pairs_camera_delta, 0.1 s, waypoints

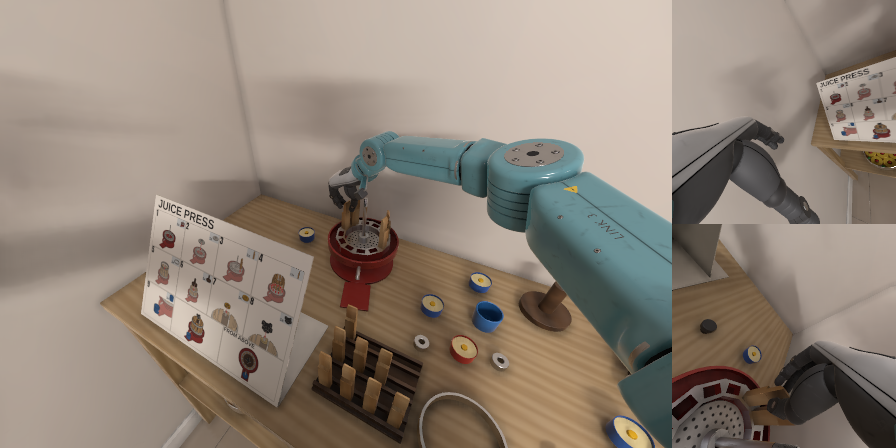R 28 -51 740, 14 66 74, -79 -38 48, 19, tips 15 30 124, 21 64 125, 4 64 126. L -493 47 207, 0 79 61, 34 57 -75, 96, tips 15 12 123, 21 -106 124, 4 -106 125. Base. Head -20 37. Camera 1430, 0 -80 -60

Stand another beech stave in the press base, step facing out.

R: position x=+0 y=-6 z=-5 grip=-1 thumb thumb_x=+0 thumb_y=+0 thumb_z=+0 index index_x=+0 index_y=-1 index_z=+0 middle middle_x=+0 middle_y=+0 middle_z=+0 | L: position x=+0 y=+1 z=+0 rotation rx=-0.2 ry=+0.0 rz=+0.0 | base forward=+0 left=+0 turn_left=+0.0 | head pan=+0.9 tilt=+0.3
